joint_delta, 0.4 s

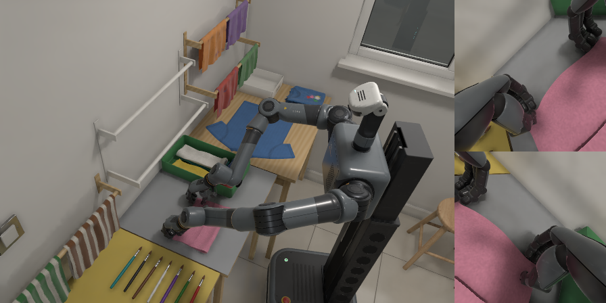R joints 78 34 -101 87 46 -59 100, 633 -25 18, -7 1 -100, 98 -16 -7, 28, tips 17 27 123, 26 71 124, 6 71 124, -15 69 121. L joints 87 45 -120 79 80 -17 42, 686 156 15, -8 3 -100, -90 43 9, 3, tips 19 -44 117, 25 -61 122, 6 -67 123, -14 -68 121. Torso joints 616. Base. Camera 465 1039 1346, 4 -73 -68, -99 -12 7

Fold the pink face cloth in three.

R499506503513504496500472t503530489i498480495m500488497r500494500 L504507497513508492493497t500490497i499511497m500509499r500507500 B500500500
